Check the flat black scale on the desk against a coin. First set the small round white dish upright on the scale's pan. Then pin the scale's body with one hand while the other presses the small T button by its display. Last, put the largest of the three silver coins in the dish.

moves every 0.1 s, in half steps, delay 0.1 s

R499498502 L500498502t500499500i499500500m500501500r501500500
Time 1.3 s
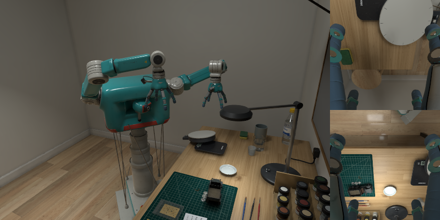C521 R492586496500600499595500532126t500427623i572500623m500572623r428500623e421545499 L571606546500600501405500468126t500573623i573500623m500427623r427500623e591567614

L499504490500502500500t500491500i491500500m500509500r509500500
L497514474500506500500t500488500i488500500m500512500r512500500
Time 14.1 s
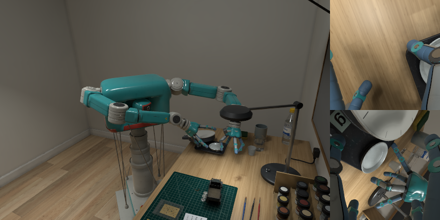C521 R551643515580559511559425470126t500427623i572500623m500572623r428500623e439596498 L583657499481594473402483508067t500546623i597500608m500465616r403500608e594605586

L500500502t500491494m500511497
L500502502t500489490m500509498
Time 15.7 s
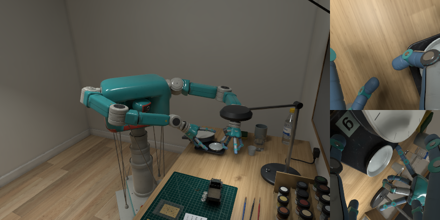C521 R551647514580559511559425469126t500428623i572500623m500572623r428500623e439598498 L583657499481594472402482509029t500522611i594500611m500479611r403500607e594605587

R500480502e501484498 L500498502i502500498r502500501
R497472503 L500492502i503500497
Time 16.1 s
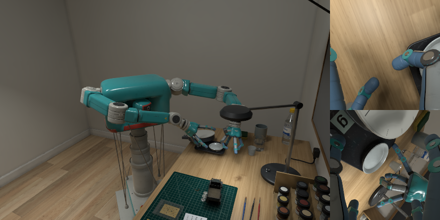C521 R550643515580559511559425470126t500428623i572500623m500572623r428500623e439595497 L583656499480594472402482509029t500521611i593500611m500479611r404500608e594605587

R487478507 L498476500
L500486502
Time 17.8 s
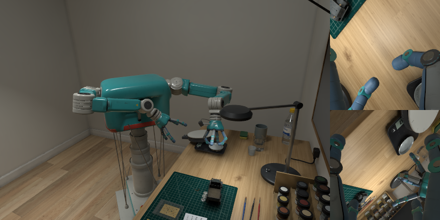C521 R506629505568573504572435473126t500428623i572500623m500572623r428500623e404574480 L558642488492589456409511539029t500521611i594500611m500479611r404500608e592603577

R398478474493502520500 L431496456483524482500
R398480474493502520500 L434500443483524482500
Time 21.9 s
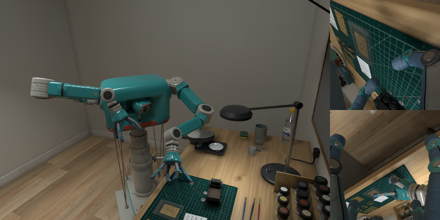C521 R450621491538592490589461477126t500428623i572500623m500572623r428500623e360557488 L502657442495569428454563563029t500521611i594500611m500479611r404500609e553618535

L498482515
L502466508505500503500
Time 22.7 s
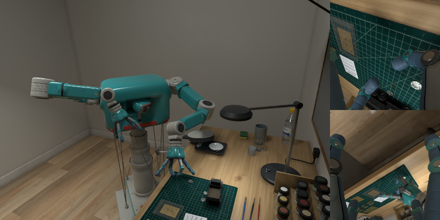C521 R450621491538592489589461477126t500428623i572500623m500572623r428500623e360557488 L508655447496586448453544577029t500521611i594500611m500479611r405500609e554611533

L527510508534500497500
L527512508534498497500
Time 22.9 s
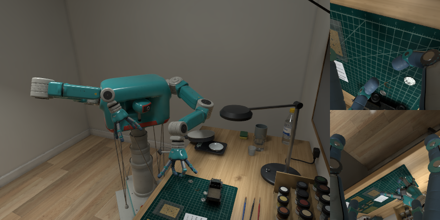C521 R450621491538592489589461477126t500428623i572500623m500572623r428500623e360557488 L511656448497592460454534582029t500521611i594500611m500479611r405500610e552608531

L527510508532498498500
L527510510532498498500
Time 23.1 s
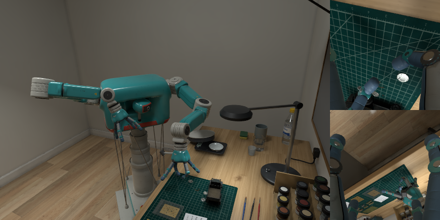C521 R450621491538592489589461477126t500428623i572500623m500572623r428500623e360557488 L513658449498596473453523585029t500521611i594500611m500479611r405500610e549607529

L530512511530498496500
L532514512528498497500
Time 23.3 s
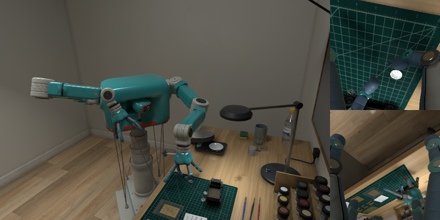C521 R450621491538592489589461477126t500428623i572500623m500572623r428500623e360557488 L517659450498599485453513587029t500521611i594500611m500479611r405500610e545605527

L535514514520500497500
L530512513514500498500
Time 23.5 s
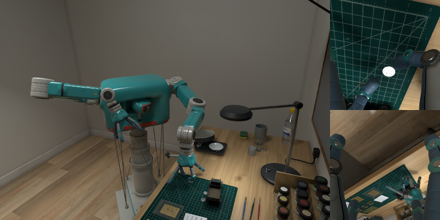C521 R450621491538592489589461477126t500428623i572500623m500572623r428500623e360557488 L520661452499600495452504588029t500521611i594500611m500479611r405500610e540604525

L518506508
hold
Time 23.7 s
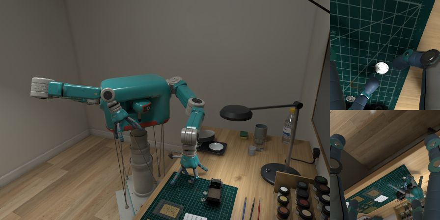C521 R450621491538592489589461477126t500428623i572500623m500572623r428500623e360557488 L523662453499600499452500588029t500521611i594500611m500479611r405500610e539604525

L500496502
hold
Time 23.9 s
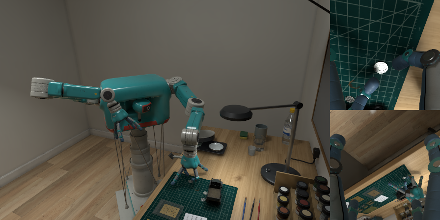C521 R450621491538592490589461477126t500428623i572500623m500572623r428500623e360557488 L523662453499600499453500588029t500521611i594500611m500479611r405500610e538604525

hold
L500498500
L501504496
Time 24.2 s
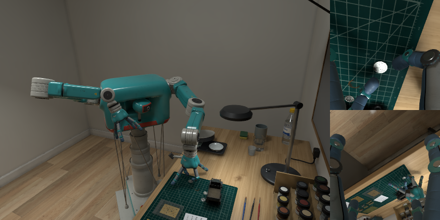C521 R450621491538592490589461477126t500428623i572500623m500572623r428500623e360557488 L523662453500600499453500588029t500521611i594500611m500479611r405500610e539604525

L502508493
L501508496
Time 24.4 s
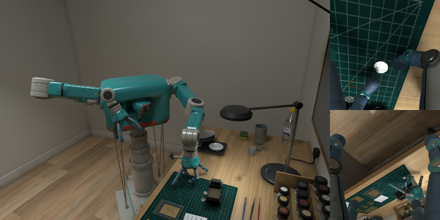C521 R450621491538592489589461477126t500428623i572500623m500572623r428500623e360557488 L523663453499600499452500588029t500521611i594500611m500479611r405500610e537604524

L500506500
L500506500
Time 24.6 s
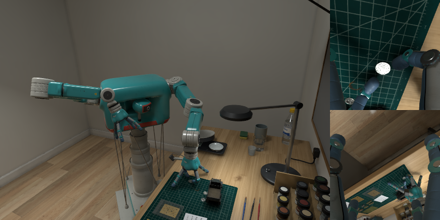C521 R450621491538592490589461477126t500428623i572500623m500572623r428500623e360557488 L524664452499600499452500588029t500521611i594500611m500479611r405500610e535604524

L500506502
hold
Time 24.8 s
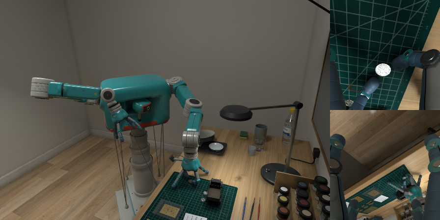C521 R450621491538592489589461477126t500428623i572500623m500572623r428500623e360557488 L524665452499600499452500588029t500521611i594500611m500479611r405500610e535605524

L500500502
hold
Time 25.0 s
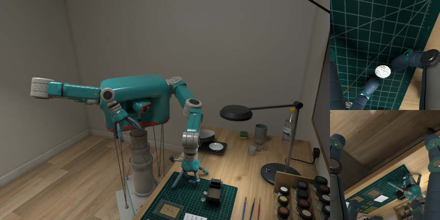C521 R450621491538592489589461477126t500428623i572500623m500572623r428500623e360557488 L524666452499600499452500588029t500521611i594500611m500479611r405500610e535605524

hold
Lt500496500i502500498m500504500
Lm500505500
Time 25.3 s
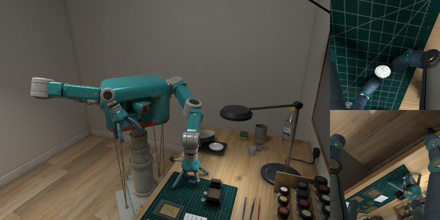C521 R450621491538592489589461477126t500427623i572500623m500572623r428500623e360557488 L524666452499600499452500588029t500521611i594500611m500479611r405500610e535605524

Lt500496500
L498500500t500497500m500505500
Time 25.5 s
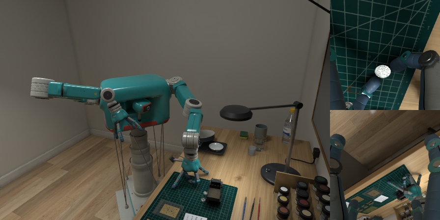C521 R450621491538592490589461477126t500428623i572500623m500572623r428500623e360557488 L524666452499600499452500588022t500518611i593500611m500482611r405500610e535605524

Lt500497500m500505500
Lt500497501
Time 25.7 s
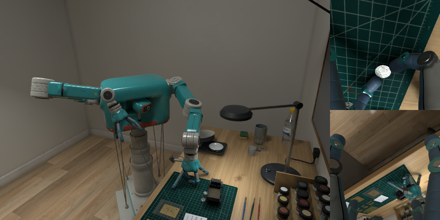C521 R450621491538592489589461477126t500428623i572500623m500572623r428500623e360557488 L524666452500600499452501588018t500516610i593500611m500485611r405500610e535605524

Lt500497501m500504501
Lt500500499m500502498r499500499
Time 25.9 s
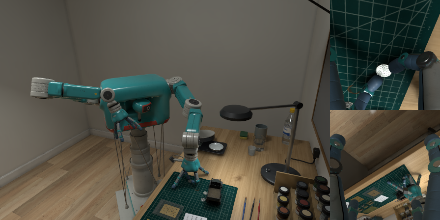C521 R450621491538592489589461477126t500428623i572500623m500572623r428500623e360557488 L524666452500600499452501588016t500515611i593500611m500486611r405500610e534605524

L500500502t500498498i499500500m500505496r502500502
Li497500502r505500504
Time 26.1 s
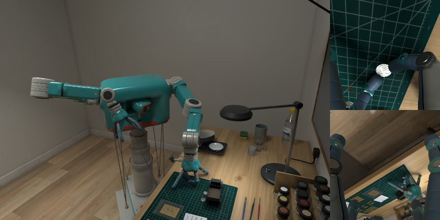C521 R450621491538592489589461477126t500428623i572500623m500572623r428500623e360557488 L524666452500600499452501588016t500516611i593500611m500486611r405500610e534605524

Lt500496498i496500503m500506497r506500505
Li497500502r505500504
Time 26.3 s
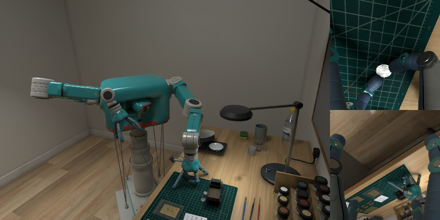C521 R450621491538592490589461477126t500427623i572500623m500572623r428500623e360557488 L524666452499600499452501588017t500516610i590500613m500486611r408500612e535605524

L500498502i497500502r505500503
hold
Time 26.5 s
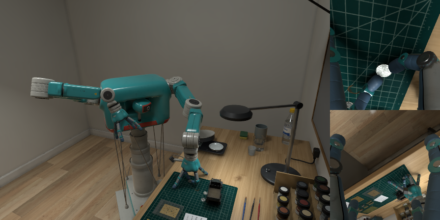C521 R450621491538592489589461477126t500427623i572500623m500572623r428500623e360557488 L524666452499600499452501588016t500516611i589500614m500486611r409500613e535605524

hold
L500492502r506500504
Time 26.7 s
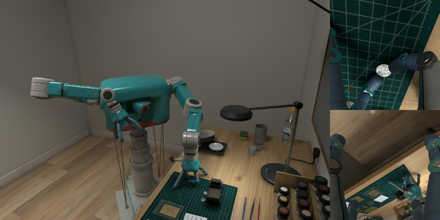C521 R450621491538592489589461477126t500427623i572500623m500572623r428500623e360557488 L524666452499600499452501588016t500515611i588500615m500486611r411500614e535605524

L500482502
L500470502
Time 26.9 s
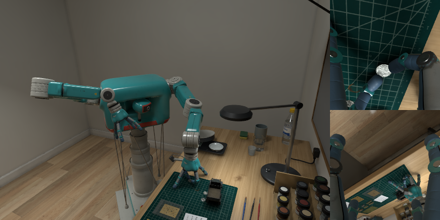C521 R450621491538592490589461477126t500428623i572500623m500572623r428500623e360557488 L524665452499600499453500588016t500515611i586500617m500486611r413500616e535605524

L503462503i502500499r505500503
L516460523500492500500
